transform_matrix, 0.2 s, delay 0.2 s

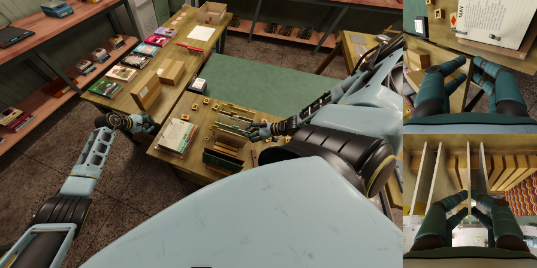R 299 -415 131, 55 44 -71, -63 78 0, 0, tips 18 -8 131, 19 7 131, -19 8 131, -19 -8 131. L 596 2 148, 27 -54 -80, -63 53 -57, 11, tips 19 13 131, 19 -14 131, -19 -14 131, -19 14 131. Base. Head -30 60. Camera 111 -36 740, 43 -25 -87, -50 -87 0
right matrix: -0.549 -0.625 0.554 0.299 -0.442 0.780 0.442 -0.415 -0.709 -0.002 -0.705 0.131; gripper: 0.000; thumb: 0.018 -0.008 0.131; index: 0.019 0.007 0.131; middle: -0.019 0.008 0.131; ring: -0.019 -0.008 0.131
left matrix: -0.727 -0.629 0.273 0.596 -0.658 0.525 -0.540 0.002 0.196 -0.573 -0.796 0.148; gripper: 0.011; thumb: 0.019 0.013 0.131; index: 0.019 -0.014 0.131; middle: -0.019 -0.014 0.131; ring: -0.019 0.014 0.131
base: 0.000 0.000 0.000
head: -0.524 1.047

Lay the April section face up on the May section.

right matrix: -0.550 -0.625 0.554 0.294 -0.442 0.780 0.442 -0.419 -0.709 -0.002 -0.705 0.138; thumb: 0.018 0.021 0.111; index: 0.019 -0.033 0.096; middle: -0.019 -0.031 0.097; ring: -0.019 0.032 0.097
left thumb: 0.019 0.014 0.131
